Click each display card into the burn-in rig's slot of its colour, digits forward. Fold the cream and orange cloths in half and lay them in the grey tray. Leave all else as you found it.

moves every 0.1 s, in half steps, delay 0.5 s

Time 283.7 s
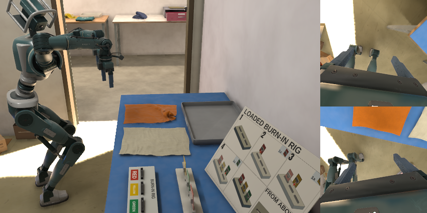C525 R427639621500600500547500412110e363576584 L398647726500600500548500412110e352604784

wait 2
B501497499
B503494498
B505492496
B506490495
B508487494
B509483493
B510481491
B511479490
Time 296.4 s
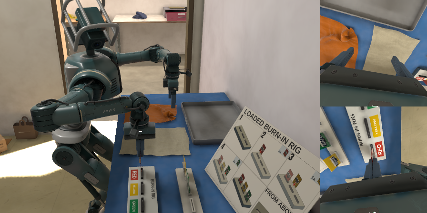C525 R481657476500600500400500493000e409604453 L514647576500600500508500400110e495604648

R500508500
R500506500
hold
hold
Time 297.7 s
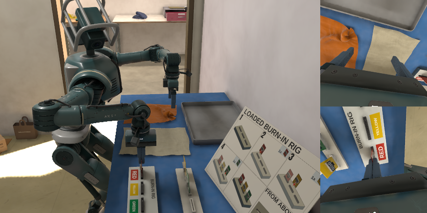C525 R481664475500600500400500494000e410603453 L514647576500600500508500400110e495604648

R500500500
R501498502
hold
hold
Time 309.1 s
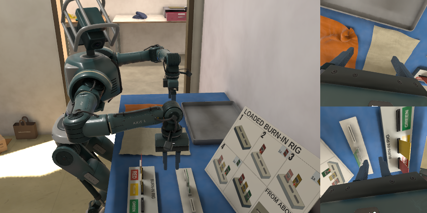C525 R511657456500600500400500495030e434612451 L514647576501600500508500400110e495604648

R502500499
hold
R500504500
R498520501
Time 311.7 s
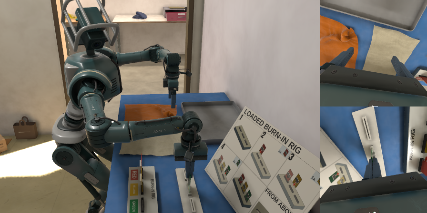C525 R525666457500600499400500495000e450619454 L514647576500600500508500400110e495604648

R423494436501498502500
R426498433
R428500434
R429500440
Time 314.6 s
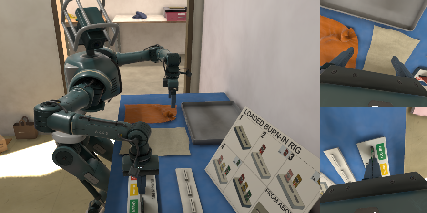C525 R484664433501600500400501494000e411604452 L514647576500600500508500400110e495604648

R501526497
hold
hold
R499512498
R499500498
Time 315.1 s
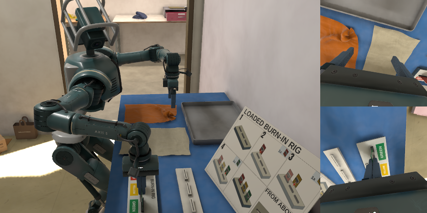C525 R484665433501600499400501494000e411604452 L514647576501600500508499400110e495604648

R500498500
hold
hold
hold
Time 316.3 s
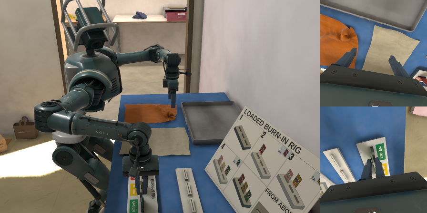C525 R484664433500600500400500494015e411604452 L514647576500600500511500401090e495604648

R499444530500468500500 L484516498500466500500
R500452549500446500500 L484516498500466500500
R504468568500430500500e496508500 L485516500500464500500
R508486579500422500500 L485516500500464500500
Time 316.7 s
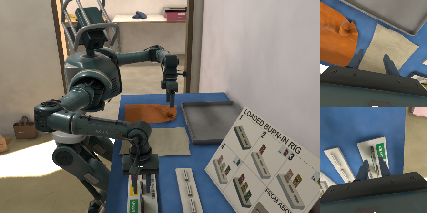C525 R484662433500600500400500493030e411604452 L511650576501600500526500404054e495605648

R511496586500418500500 L484516498500466500500
R512500588501416502500 L484516498500466500500
R514500587501416502500 L484516498500466500500
R513502585500418500500 L484516498500466500500
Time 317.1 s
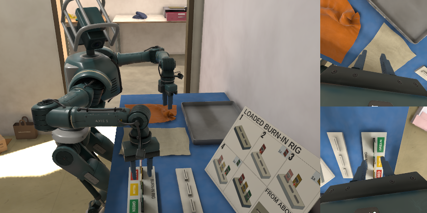C525 R484652441501600500406500466040e410603453 L508653575501600500550500413039e495606649

R512502588500418500500 L484516498500466500500
R512500588500418500500 L484518498500464500500
R514500587501418502500 L485518500500464500500
R514502587501416502500 L484516498500466500500
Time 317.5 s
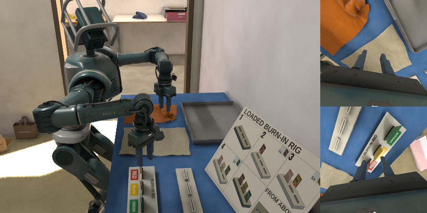C525 R486651459500600500442500419040e411605452 L505656575501600500570500428039e495607649

R513504585500416500500 L484516498498466501500
R512508584502418499500 L484516498498466501500
R511520582502418499500 L485516500500464500500
R510532578500418500500 L485516500500466500500
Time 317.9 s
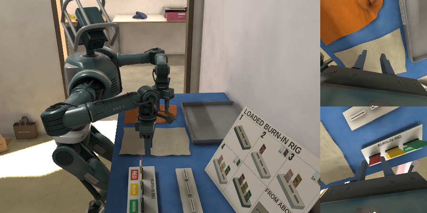C525 R489651477501600499498499400040e418607451 L502660575501600500586500448039e495608649

R510542574500418500500 L484516498500468500500
R511548571500418500500 L487512499501472502500
R511550571500418500500 L490510497501478502500
R510546567500424500500e564528520 L493508499500482500500
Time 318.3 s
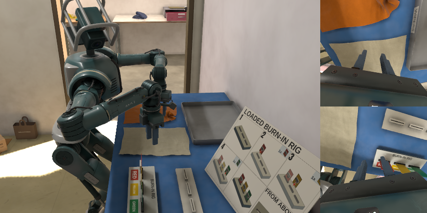C525 R492652495500600500555500417040e431610450 L498663574500600500596500471039e495610649

R508534551500442500500e547518515 L494506500500488500500
R505522535502460499500 L496504500500492500500
R503512518502480499500
R500506506500492500500
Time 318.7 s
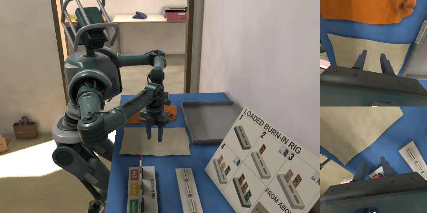C525 R494661510501600499593499463040e445616452 L495666574500600500600500493039e495611649

hold
hold
R497512499500502500500 L498514501
R494526500 L496528501
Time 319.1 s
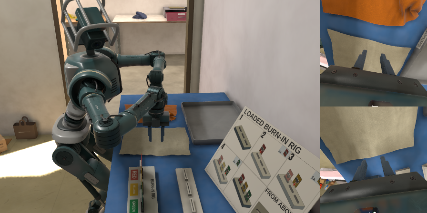C525 R495667520501600500600499500040e455621456 L494667574500600500600500501039e495612649

R488548503500502500500 L493550503
R484560502500502500500 L492562501500502500500
R486558502500502500500 L494560500
R490548502500502500500 L496548500
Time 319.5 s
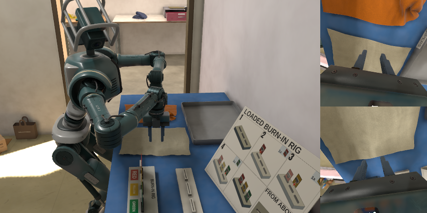C525 R495668520501600500600499502040e456621457 L494667574500600500600500501039e495612649

R496536501 L498536501
R498526501 L498526501
R500516500 L500518500
R500512500 L500512500
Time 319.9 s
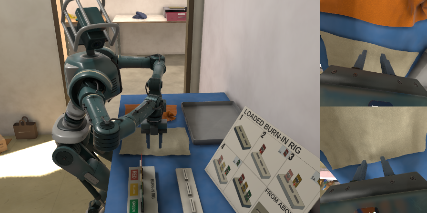C525 R493678521500600499600500500040e455623456 L493678574500600500600500500039e495617649

L500510500
hold
hold
R499510498502500499490 L499508498500500500490
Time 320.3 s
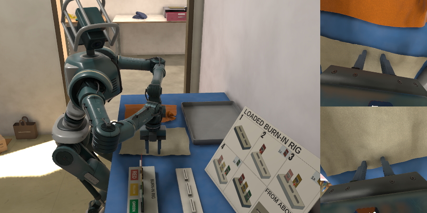C525 R492685521500600499600500500040e454625456 L492685574500600500600500500039e495621648

R501508497502500499490 L499506498500500500490
R501508497500500500490 L501506497500502500490
R503508497500500500490 L501506497500500500490
R502508495500500500490 L500506496500500500490
R502508495500500500490 L500506496500500500490
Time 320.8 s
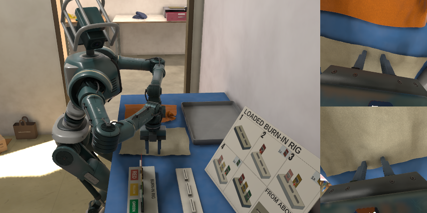C525 R492685521500600499600500500040e454626456 L492685574500600500600500501039e495621648

R501508493500500500490
R500508494500500500494 L501506497500500500495
R500508494500502500495 L500506496500500500495
L500506496
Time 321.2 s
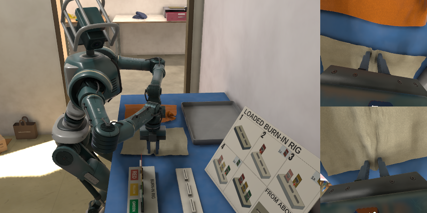C525 R492685521500600499600500500021e454625456 L492685574501600500600499500020e495621648

hold
hold
hold
R498494494 L499492498
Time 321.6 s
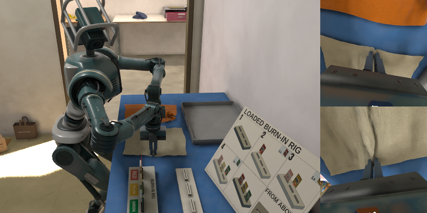C525 R492685520501600499600499500003e453625456 L492685573501600500600499500002e495621647

R498476494500500500500 L499476498
R499446498 L499446498499500498500
R500422500499500498500 L500422500499500496500
R503410501500500496500 L500408500
R507404501500498494500 L503404501499498496500
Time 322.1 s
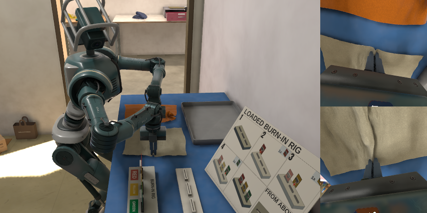C525 R492685520501600500600499499002e453625456 L492685573501600501600499500002e495621647

R519404505500492494500 L506402504496492495500
R536408509499486492500e540484514 L511406506491486495500
R557412514496480489500 L518412508488480496500
R571418517495474487500 L523420510485474495500
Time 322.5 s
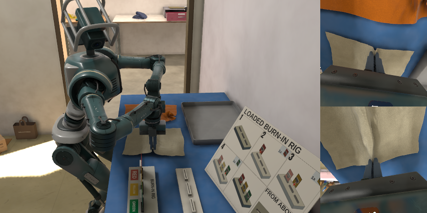C525 R492675519502600500600498499002e452622455 L492675572502600500600498500002e495616647

R582434521494470485500 L528434510483470494500
R584448522493468483500e556476531 L529448508483468494500
R590460524493466481500e548472534 L530460505481466495500
R594466525493466481500e541466531 L531468503481466495500
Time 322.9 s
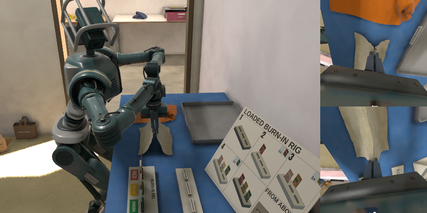C525 R496655520507600500600493504002e456619456 L494655573505600497600495506002e495606650

R594478525491466482500e542478535 L534476499481466497500
R594484525489464483500e540486536 L536484494482466499500
R591494524487464484500e538494536 L537494490482466499500
R594498525487466484500 L540498486480464499500
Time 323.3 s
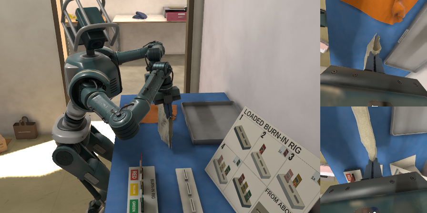C525 R512641524517599498595484525002e470615464 L499641575511598486596493527002e493600656

R592500525487466484500 L541500484481464501500
R590502524486466486500 L540502482481466501500
R591504522486466486500 L542502476479468502500
R589502522483466485500 L544500471479468502500
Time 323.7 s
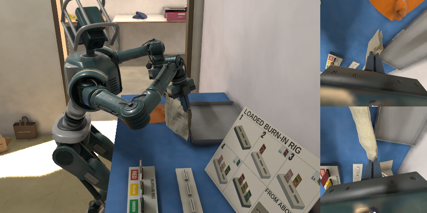C525 R531635529529596497584476549002e479610471 L506635575518596477586496550002e492599661

R585502519483466485500 L547500466480466504500
R585502519481466486500 L549500461479466506500
R587502517481466486500 L550502458479468506500
R585504518481468486500 L552502458478468505500
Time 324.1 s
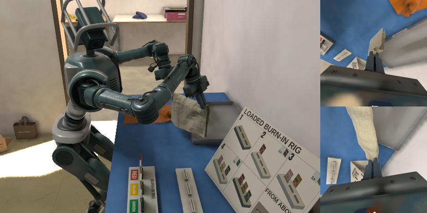C525 R550634534539592496566475571002e487610479 L514635572524592469571505570002e492601661

R581506515480468487500e522492545 L555504454477468507500
R577508514478468487500 L556506452477468507500
R576508512478468487500 L561508447477470507500
R574512513480470487500 L561510447477470507500
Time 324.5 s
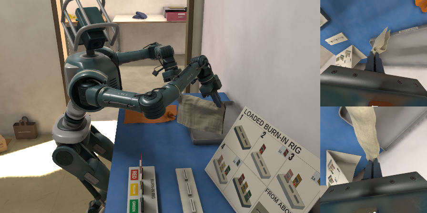C525 R568634539548588496545480587002e493609488 L524635565530588462552518584002e493604657

R569520515480472487500 L559518453478472509500
R558530522483474490500 L550526465480476508500
R541550533489480494500 L536548492487482505500
R524568544496488495500 L519566520494488502500
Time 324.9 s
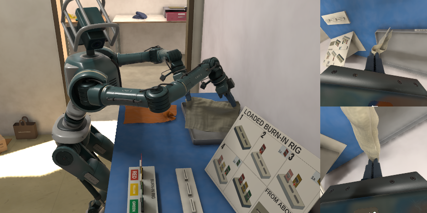C525 R585635542556583495522491597002e498608498 L536636556535583456530534589002e495607649

R509578555500490496500 L505578543
R499578561503490497500 L497580557502498499500
R496568564499488498500 L495574567
R496558571495486498500 L493564569504500500500
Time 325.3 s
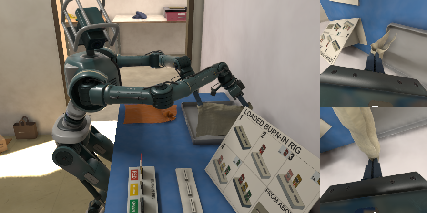C525 R599639545563577496501505600002e501609509 L548640546539578451510549586002e495612640

R497552572492482497500 L493558574506500500500
R497550572492482497500 L494554571506500500500
R496550571493482499500 L494554571504500500500
R495550573493482499500 L494554571504498500500e480514558
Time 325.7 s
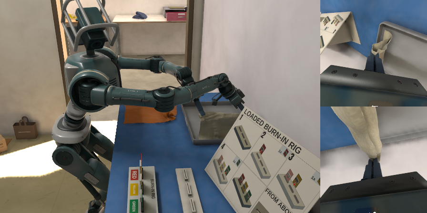C525 R602654556565576500493506600002e503617515 L550655554541577452504551586002e495620647

R495546569492482497500 L493552569504498500500e480514551
R497542562494484496500 L495546562504500500500
R498534548495488498500 L496538549504500500500
R500522532497492499500 L498524533
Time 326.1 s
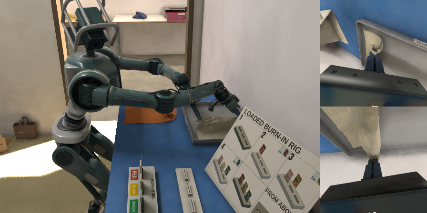C525 R601665571566575504481511598002e503623525 L549667569542579455504548588002e492627660

R499510513 L498510516
R500504504 L498504505
hold
hold
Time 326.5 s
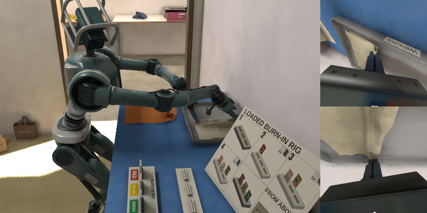C525 R600675585566575509469516594002e502627537 L548678583543580458504545589002e488631671

R503498501500500500520 L500498500501500502519
R501500504 L499498503
R500500506 L500496506
R499500509 L502494510
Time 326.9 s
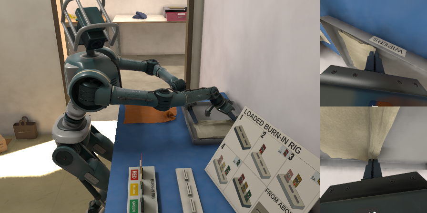C525 R600678589566575510466518593002e501628542 L548681587543580459504544590002e486632675

R500496511 L500490511
R498492512 L498486512
R496484512 L496476512
R493474516500500500518 L493464516502500499518
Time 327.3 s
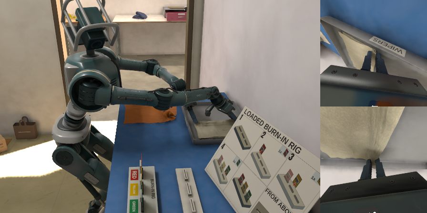C525 R600678590566575510466517593017e501628543 L547681588542581459503544590018e486632674

R484464515503504503500 L483452522504504499500
R473458509507510506500e511474468 L468446532508510499500
R457460500513522512500 L448454547514518498500
R445468492520532518500 L431464558521526498500
